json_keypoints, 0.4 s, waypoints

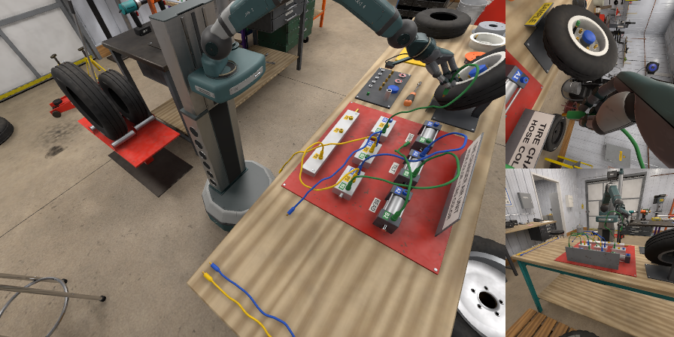R 781 324 1115, 71 -23 -66, 36 93 7, 0, tips 13 41 124, 25 59 127, 5 47 124. Base. Camera 746 -577 1570, -45 44 -78, 77 63 -8
{"arm": {"points": [695.7, 351.4, 1194.4, 777.7, 315.0, 1114.1, 784.9, 333.6, 1115.5], "thumb": [13.2, 41.3, 123.9], "index": [25.1, 59.1, 126.7], "middle": [5.3, 47.2, 123.9]}, "base": [0.0, 0.0, 0.000]}

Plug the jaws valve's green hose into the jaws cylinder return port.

{"arm": {"points": [728.4, 330.4, 1130.0, 808.9, 290.7, 1049.7, 816.9, 309.0, 1051.1], "thumb": [17.2, 60.5, 116.0], "index": [21.5, 45.1, 121.6], "middle": [5.3, 40.8, 120.1]}, "base": [0.0, 0.0, -0.001]}
